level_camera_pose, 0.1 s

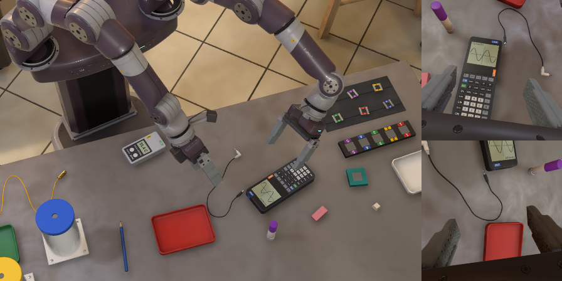R 29 1589 851, 47 82 -32, 45 -54 -71, 94. L 232 1580 906, -44 77 -46, -60 13 79, 94. Camera 1695, 2 86 51, 100 -2 0
R507897463547582468545446429094 L558895476456577454440513579094

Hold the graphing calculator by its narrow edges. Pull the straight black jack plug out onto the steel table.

R503894464552579467543443431094 L558892479456577455441512580094
